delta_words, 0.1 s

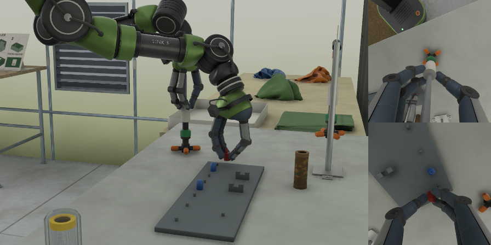R 108 334 1141, -8 99 7, -78 -10 62, 6, tips 0 -11 145, 12 11 147, -12 11 147. L 8 245 1295, -1 100 -4, 65 4 76, 13, tips 0 18 145, 12 -16 146, -12 -8 146. Base. Camera 380, 0 22 97, 100 -1 0

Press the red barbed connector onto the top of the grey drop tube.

R right 0 close 6t500506498i500493498m500494498 L down 2 tipaway 0 open 5t500503500i500497500m500497500 B500500500
